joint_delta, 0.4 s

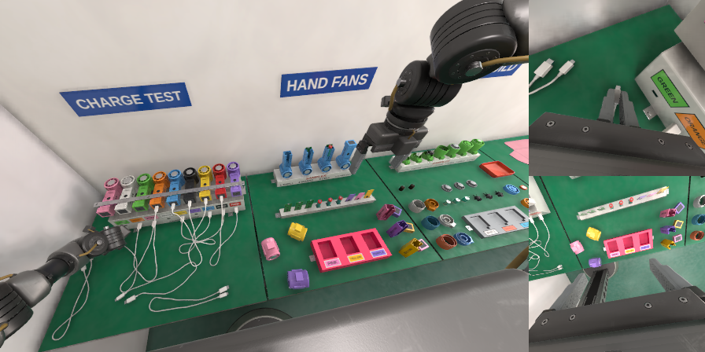R joints -35 134 39 127 -63 23 160, 415 -359 478, 0 0 -100, 0 -100 0, 110. L joints 34 43 -65 58 -17 -45 116, 568 556 32, 41 46 -78, 75 -66 0, 10. Torso joints 925. Base. Camera 127 -14 838, 64 -12 -76, -18 -98 0

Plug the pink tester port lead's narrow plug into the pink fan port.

R499500500500500499500500 L499637484711470523456490 T501 B500500500
